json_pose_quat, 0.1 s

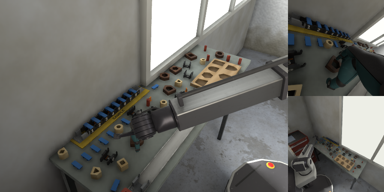R 464 660 32, 3 -1 -100, 88 -48 3, 42, tips 15 5 122, 15 89 122, 7 36 86, -9 31 78, -18 32 71. Base. Camera -68 1010 761, 63 -46 -62, -59 -81 0
{"arm": {"position": [0.464, 0.660, 0.032], "rotation": [0.012, 0.859, 0.511, 0.007], "gripper": 0.042, "thumb": [0.015, 0.005, 0.122], "index": [0.015, 0.089, 0.122], "middle": [0.007, 0.036, 0.086], "ring": [-0.009, 0.031, 0.078], "little": [-0.018, 0.032, 0.071]}, "base": [0.000, 0.000, 0.000]}

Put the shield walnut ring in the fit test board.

{"arm": {"position": [0.464, 0.660, 0.034], "rotation": [0.009, 0.859, 0.511, 0.006], "ring": [-0.009, 0.032, 0.077], "little": [-0.018, 0.033, 0.071]}}
